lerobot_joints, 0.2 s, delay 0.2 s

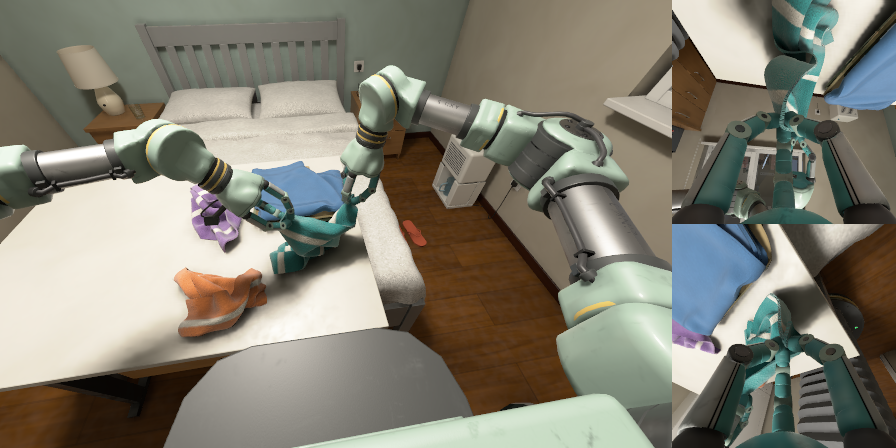R joints 90 31 -83 88 -116 104 3, 547 -108 999, -2 22 -97, -93 -36 -7, 0, tips 0 -6 146, 9 8 146, -6 2 146. L joints 96 41 -99 108 -87 56 86, 489 46 1012, 5 -62 -78, 76 53 -37, 1, tips 0 8 148, 7 -7 147, -7 -4 147. Torso joints 376. Base. Head -8 48. Camera 105 -11 1408, 66 -9 -75, -14 -99 0
{"right_j1.pos": 89.6, "right_j2.pos": 30.6, "right_j3.pos": -83.3, "right_j4.pos": 87.8, "right_j5.pos": -115.5, "right_j6.pos": 103.9, "right_j7.pos": 3.4, "right_grip.pos": 0, "right_thumb_x.pos": 0.0, "right_thumb_y.pos": -6.0, "right_thumb_z.pos": 146.3, "right_index_x.pos": 8.7, "right_index_y.pos": 8.0, "right_index_z.pos": 146.5, "right_middle_x.pos": -6.1, "right_middle_y.pos": 1.7, "right_middle_z.pos": 145.9, "left_j1.pos": 96.0, "left_j2.pos": 41.0, "left_j3.pos": -98.5, "left_j4.pos": 108.1, "left_j5.pos": -86.9, "left_j6.pos": 56.5, "left_j7.pos": 86.1, "left_grip.pos": 1, "left_thumb_x.pos": 0.0, "left_thumb_y.pos": 7.6, "left_thumb_z.pos": 148.0, "left_index_x.pos": 6.7, "left_index_y.pos": -6.9, "left_index_z.pos": 146.8, "left_middle_x.pos": -6.5, "left_middle_y.pos": -4.3, "left_middle_z.pos": 146.9, "t1.pos": 375.7, "forward.pos": 0.0, "left.pos": 0.0, "turn_left.pos": 0.0, "pan.pos": -8.1, "tilt.pos": 47.9}

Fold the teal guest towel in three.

{"right_j1.pos": 91.8, "right_j2.pos": 33.9, "right_j3.pos": -77.9, "right_j4.pos": 96.2, "right_j5.pos": -117.4, "right_j6.pos": 104.9, "right_j7.pos": 22.9, "right_grip.pos": 26, "right_thumb_x.pos": 0.0, "right_thumb_y.pos": 20.6, "right_thumb_z.pos": 126.7, "right_index_x.pos": -24.7, "right_index_y.pos": -14.1, "right_index_z.pos": 116.0, "right_middle_x.pos": 26.7, "right_middle_y.pos": -15.3, "right_middle_z.pos": 115.4, "left_j1.pos": 100.9, "left_j2.pos": 45.4, "left_j3.pos": -96.8, "left_j4.pos": 111.2, "left_j5.pos": -87.9, "left_j6.pos": 59.3, "left_j7.pos": 72.1, "left_grip.pos": 29, "left_thumb_x.pos": 0.0, "left_thumb_y.pos": -23.7, "left_thumb_z.pos": 125.4, "left_index_x.pos": -27.1, "left_index_y.pos": 15.3, "left_index_z.pos": 114.6, "left_middle_x.pos": 26.6, "left_middle_y.pos": 15.7, "left_middle_z.pos": 115.2, "t1.pos": 375.7, "forward.pos": 0.0, "left.pos": 0.0, "turn_left.pos": 0.0, "pan.pos": -8.1, "tilt.pos": 47.9}
